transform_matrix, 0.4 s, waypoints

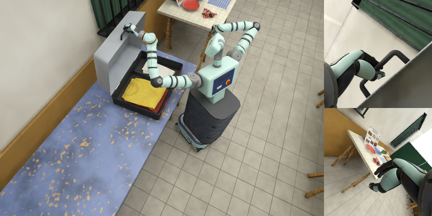R 453 -324 268, 21 -15 -97, 79 -55 26, 26, tips 13 20 104, 18 58 105, 4 59 105. L 560 512 573, 75 48 -46, -39 -25 -89, 6, tips 13 -30 104, 17 -50 106, 4 -49 105. Base. Camera -554 1020 1536, 40 -32 -86, -57 -82 4
right matrix: 0.571 0.794 0.209 0.453 0.821 -0.552 -0.146 -0.324 0.000 0.255 -0.967 0.268; gripper: 0.026; thumb: 0.013 0.020 0.104; index: 0.018 0.058 0.105; middle: 0.004 0.059 0.105
left matrix: 0.541 -0.388 0.747 0.560 -0.841 -0.249 0.480 0.512 0.000 -0.888 -0.461 0.573; gripper: 0.006; thumb: 0.013 -0.030 0.104; index: 0.017 -0.050 0.106; middle: 0.004 -0.049 0.105
base: 0.000 0.000 0.000

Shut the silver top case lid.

right matrix: 0.570 0.794 0.209 0.453 0.821 -0.552 -0.145 -0.323 0.000 0.254 -0.967 0.269
left matrix: 0.540 -0.390 0.746 0.557 -0.842 -0.249 0.479 0.510 -0.001 -0.886 -0.463 0.571; gripper: 0.003; thumb: 0.012 -0.030 0.104; index: 0.017 -0.043 0.104; middle: 0.004 -0.048 0.105
